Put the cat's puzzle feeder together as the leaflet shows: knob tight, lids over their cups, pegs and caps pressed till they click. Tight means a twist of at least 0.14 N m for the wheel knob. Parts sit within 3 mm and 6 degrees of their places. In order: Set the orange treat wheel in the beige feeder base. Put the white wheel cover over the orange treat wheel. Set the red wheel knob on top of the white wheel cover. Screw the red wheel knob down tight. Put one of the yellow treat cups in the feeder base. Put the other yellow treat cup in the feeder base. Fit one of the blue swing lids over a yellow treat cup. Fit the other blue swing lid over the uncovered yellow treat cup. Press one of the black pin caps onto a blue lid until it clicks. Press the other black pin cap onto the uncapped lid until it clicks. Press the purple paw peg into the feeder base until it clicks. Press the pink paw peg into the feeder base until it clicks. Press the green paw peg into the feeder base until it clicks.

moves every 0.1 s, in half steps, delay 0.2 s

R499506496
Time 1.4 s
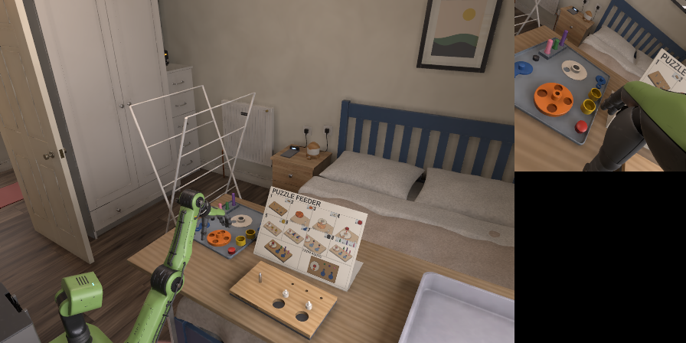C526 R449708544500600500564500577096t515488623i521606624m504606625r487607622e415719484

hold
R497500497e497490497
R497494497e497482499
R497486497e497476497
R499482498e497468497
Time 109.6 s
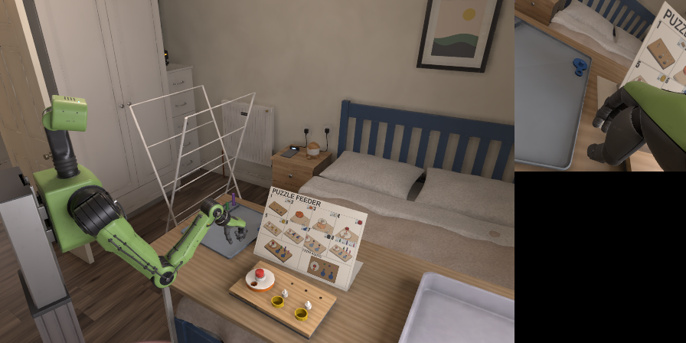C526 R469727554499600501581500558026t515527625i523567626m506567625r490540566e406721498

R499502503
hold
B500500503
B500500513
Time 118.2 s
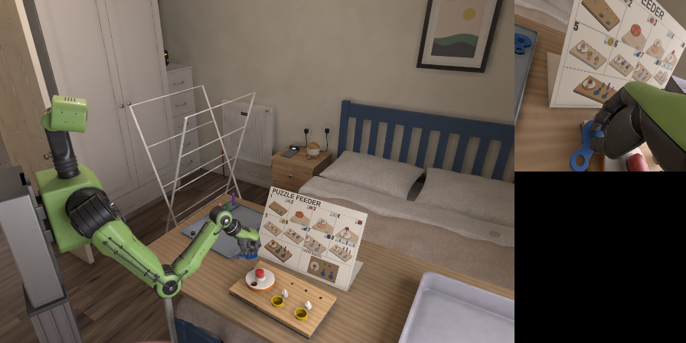C526 R484725532500600500594500533007t515536624i524557626m506559625r490543556e414719484

R542488456497522499500i499494498m500496499
R545496448502530499500
R554500436500534500500
R563500427498536501500
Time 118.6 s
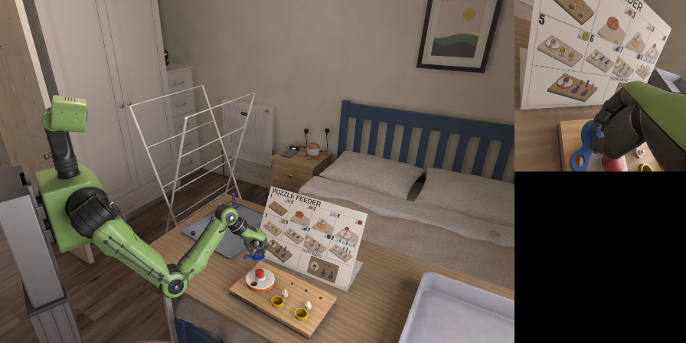C526 R491721523501600497598500521007t515536624i524557626m506560625r490543556e420716481

R568500423497536499500
R568502423499536498500
R564502424500536500500
R559502426502534499500
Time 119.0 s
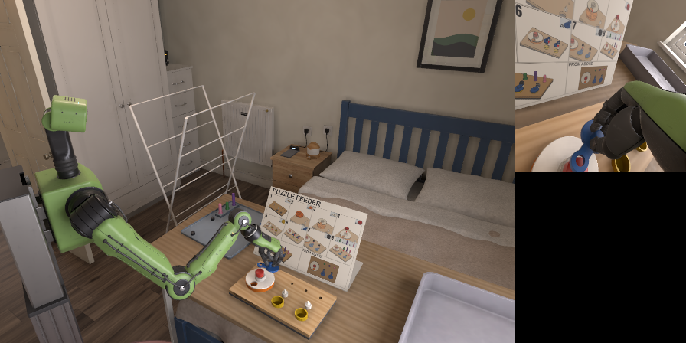C526 R506721508499600497600500494007t515536624i524557626m506559626r490543556e428710472

R547504436505534496500
R534510447507532495500
R535522454501520497500
R537534459
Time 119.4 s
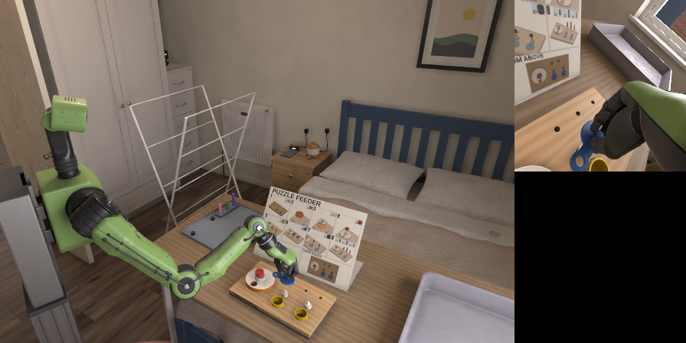C526 R518722493499600500595501468007t515536624i524557626m506560626r490543556e435704467

R525538476
R510532492498498501500
R500518500
hold
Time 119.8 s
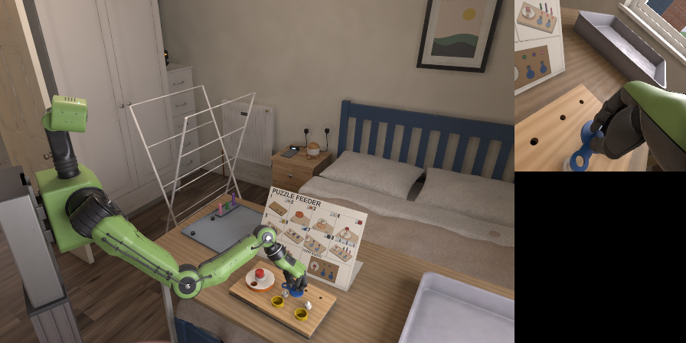C526 R524728486499600500593500463007t515536624i524557626m506560626r490543556e437701464

hold
hold
R501502502499498496500
R499504503500496494500
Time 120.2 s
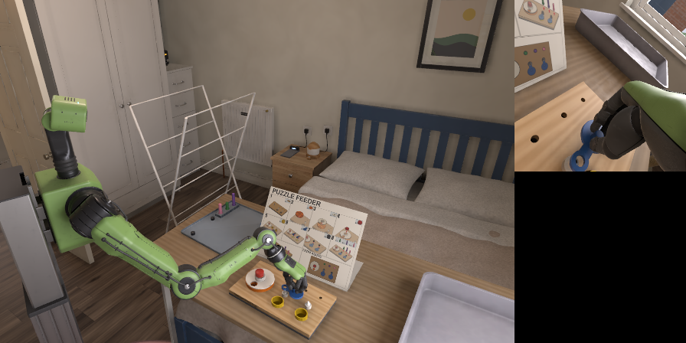C526 R524730486499600500593500463007t515536624i524557626m506559626r490543556e436702464

R499512504500494494500
R501520504501494496500
R501526504499496498500
R501524504499496498500
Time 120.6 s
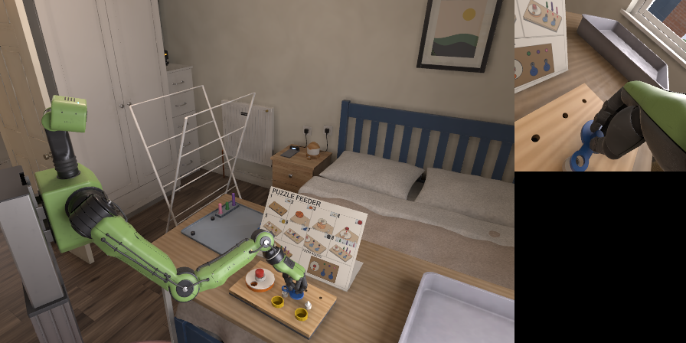C526 R524731487503600499594497467007t515536624i524557626m506559626r490543556e435703463

R501516502
R499506503500500500500
Rt501505499i499496499m500497499
Rr500500501
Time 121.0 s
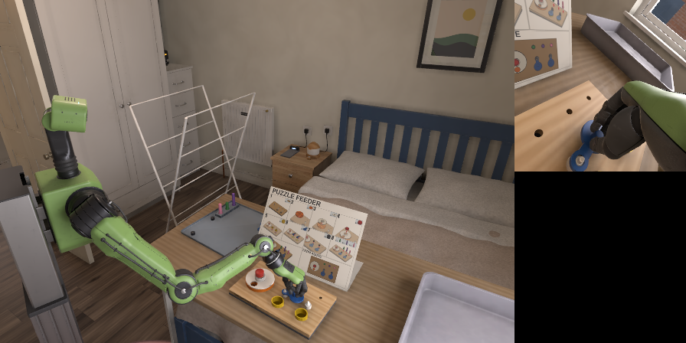C526 R524735487504600499595496469007t515536624i524557626m506559626r490543556e433705462

Rr500499502
R501502502t500505499i500497499m500498499r500499503
hold
R497502499500502500500r500500502
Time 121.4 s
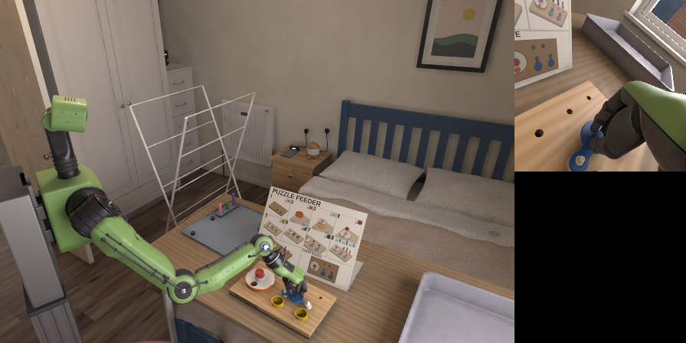C526 R524735487504600499595496468008t515535625i524557626m506559626r490542557e433705462

R494500496500504500500i499498499
R492498494500504500500t501504499
R491498493500504500500r500499501
R489500493500504500500t499504499
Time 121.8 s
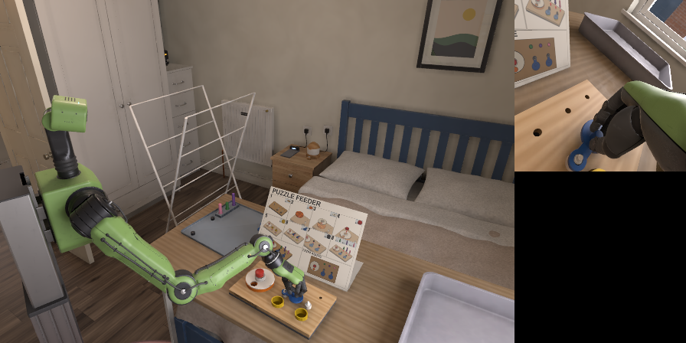C526 R523734486504600500594496467008t516535625i524557626m506559626r490542560e433705462

R490500495500504500500r500499501
R490502495500504500500t498503499m500499500r500500501
R488502496500504500500
R487502498r500500501
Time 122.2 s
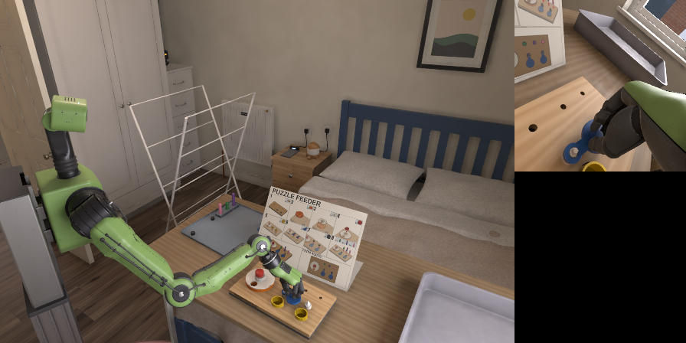C526 R521734484504600499593496464008t516535625i524558626m506559625r490541561e432705460

R487502498498502501500
R487504500
R488502502500502500500m500499499
R486502503
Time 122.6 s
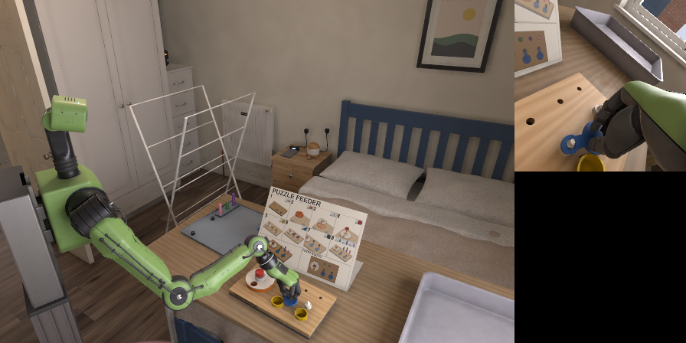C526 R518734483504600499592496462009t516535625i524558626m506559626r490541562e430706458

R486504503501502502500
R487506505
R487508507500500500500
R487510507500498500500
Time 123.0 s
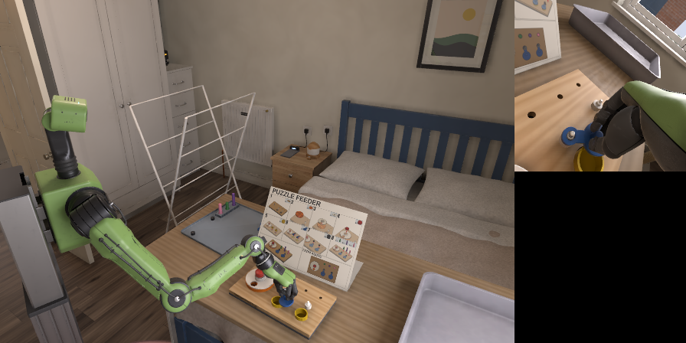C526 R515734483504600499592496460009t516535625i524558626m506560625r490541562e429707456

R487510507
R488508508500498500500
R488504508
R490504508500498500500
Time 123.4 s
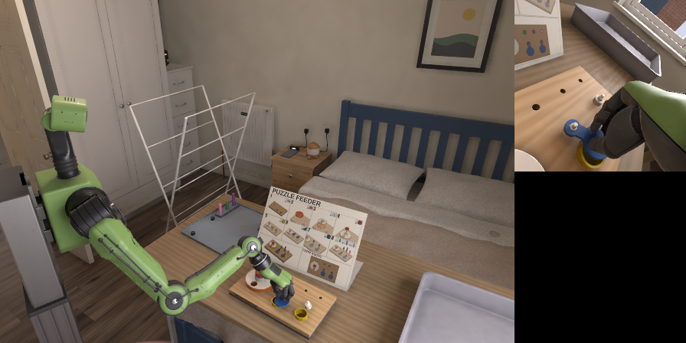C526 R513735483504600499592496461008t516535625i524558626m506560625r490541562e427709455

R491504510
hold
hold
hold
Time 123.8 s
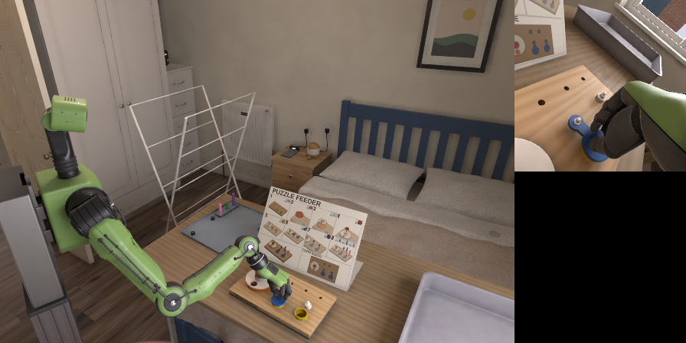C526 R510735485504600499592496462008t516535625i524558626m506560625r490541562e426710455

Rt499502500i500499500m500499500
Rt501500500i500501500m500499500
Rt500499500i500502500m500502500
Rt500497500i500503500m500503500
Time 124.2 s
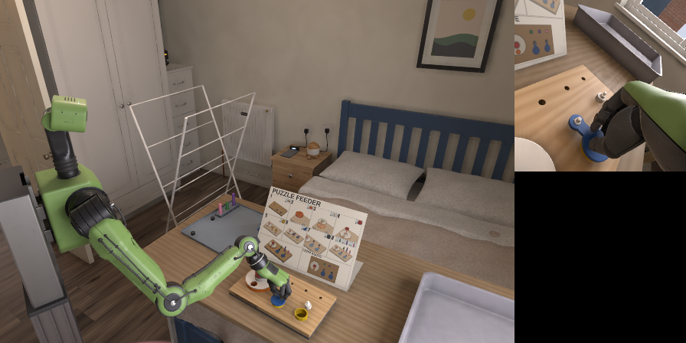C526 R510735485504600499592496462009t516535625i524558626m506560626r490541562e426710455

Rt499496500i500504500m500505500
Rt499492500i500508500m500508500r500500501
Rm500505500r500500503
hold
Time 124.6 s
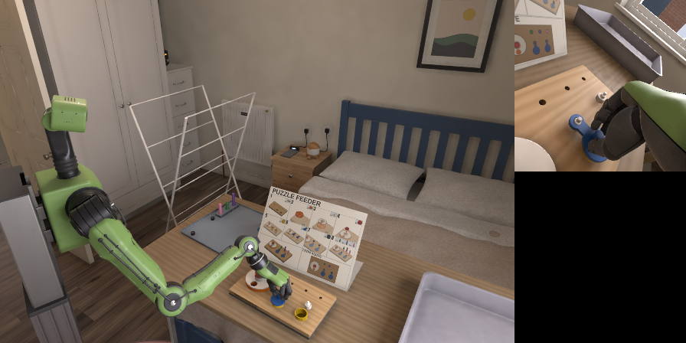C526 R510735485504600499593496462016t516532625i524562626m506564626r490541562e426710455

Rr500499503
hold
hold
hold
R501496502
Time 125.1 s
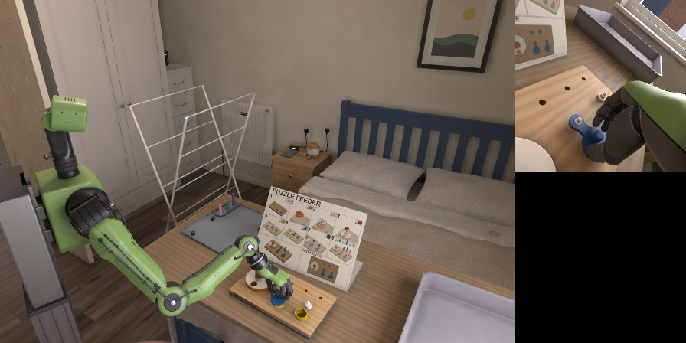C526 R510735485504600499593496462027t515526625i524568626m506568626r490540566e426710455

R501486502500502500500
R488470502500506500500
R466454506501512502500
R449450505501514504500
R439452507501516504500
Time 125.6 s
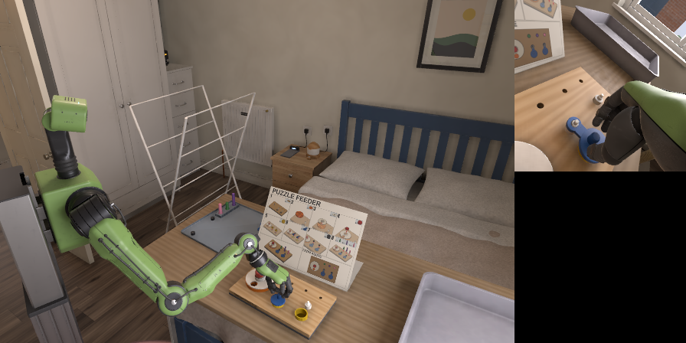C526 R510731485504600499592496460027t515526625i524568626m506568626r490540566e426709455

R444462505503514503500
R463476503501510504500
R480488503501506504500
hold
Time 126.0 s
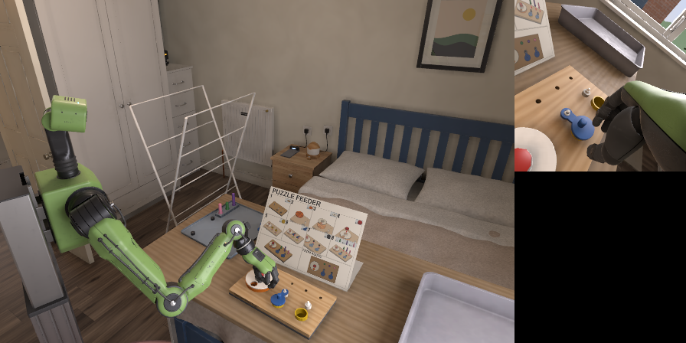C526 R498720486502600501587498451027t515526625i524568626m506568626r490540566e426709453

R499502503
hold
hold
B500500503
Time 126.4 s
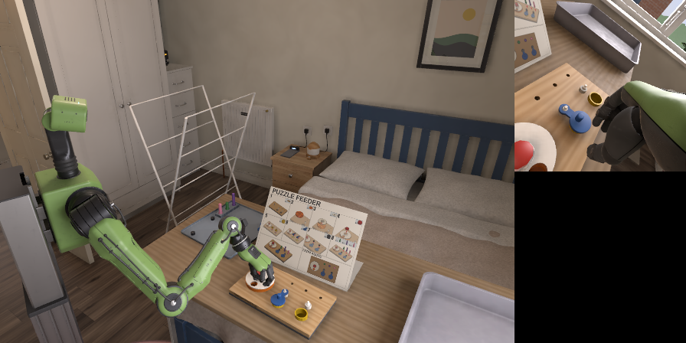C526 R495719486501600502586500448027t515526625i524568626m506568626r490540566e426709454

B500500513
B500500527
B500500541
R499502504 B500500553
B500500562
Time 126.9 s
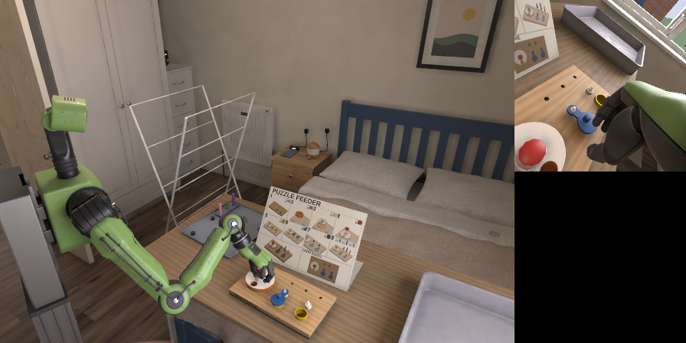C526 R495719492501600502588500452027t515526625i524568626m506568626r490540566e428709457

B500500568
R499502503 B500500571
B500500572
B500500569
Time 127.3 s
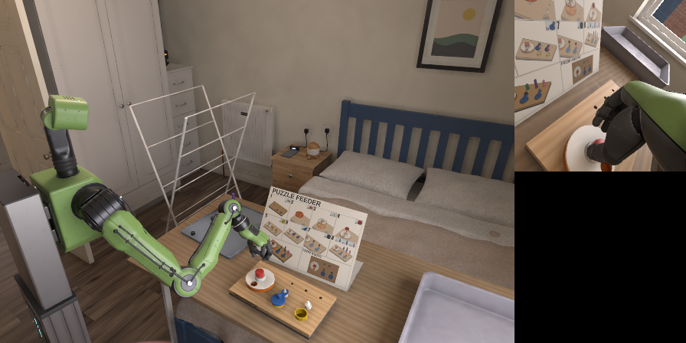C526 R493719522500600502595500469027t515526625i524568626m506568626r490540566e433709475

B500500565
B500500557
B500500546
R500502500 B500500533
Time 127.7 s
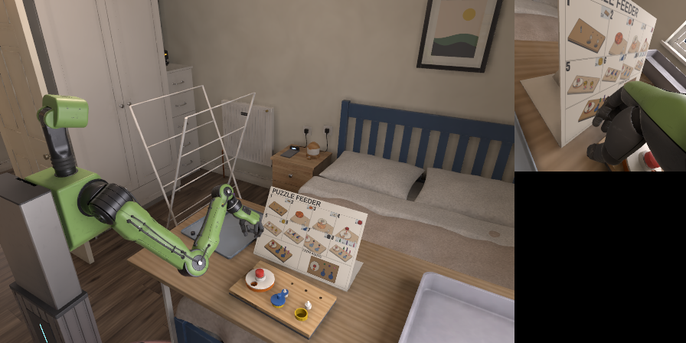C526 R484719555500600502599500490027t515526625i524568626m506568626r490540566e436709497

B500500520
R500502500
R500502500
hold
